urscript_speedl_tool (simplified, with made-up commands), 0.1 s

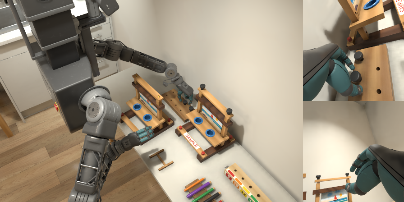R -54 1120 844, 79 16 59, 45 -81 -38, 30, tips 15 24 125, 21 69 125, 4 70 125, -13 70 122. L 161 1316 1203, 0 100 0, -88 0 47, 28, tips 15 -17 125, 15 -76 126, 6 -44 74, -10 -40 66. Base. Camera 1366, -2 73 68, 100 3 0

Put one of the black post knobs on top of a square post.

right: speedl(in_tool([0.000, 0.000, 0.000, 0.00, 0.00, 0.00]), a=5)
right: rq_move(175)
right: set_thumb([0.000, 0.000, 0.000])
right: set_index([0.000, 0.000, 0.000])
right: set_middle([0.000, 0.000, 0.000])
right: set_ring([0.000, 0.000, 0.000])
left: speedl(in_tool([0.000, 0.000, 0.000, 0.00, 0.00, 0.00]), a=5)
left: rq_move(197)
left: set_thumb([0.001, -0.060, 0.000])
left: set_index([0.002, 0.049, -0.001])
left: set_middle([0.000, 0.000, 0.000])
left: set_ring([0.000, 0.000, 0.000])
set_base([0.000, 0.000, 0.00])
